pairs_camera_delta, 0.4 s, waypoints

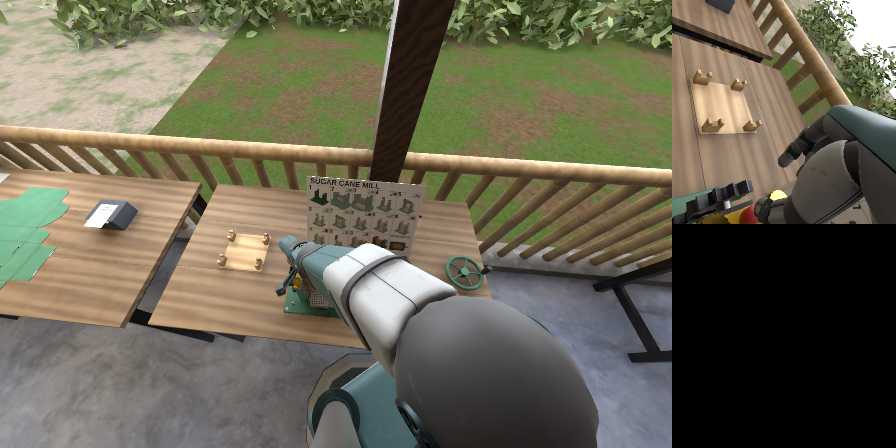R -126 107 692, -3 50 86, -56 -73 40, 23, tips 15 22 124, 15 76 125, 6 44 74. Base. Head 60 57. Camera 1628, 0 -54 -84

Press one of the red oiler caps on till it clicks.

position x=+4 y=+10 z=+11 rotation rx=+0.6 ry=-0.4 rz=+0.1 grip=+8 thumb thumb_x=+0 thumb_y=-8 thumb_z=+2 index index_x=+0 index_y=+0 index_z=+0 middle middle_x=+0 middle_y=+0 middle_z=+0 | base forward=+0 left=+0 turn_left=+0.0 | head pan=-0.1 tilt=+0.0
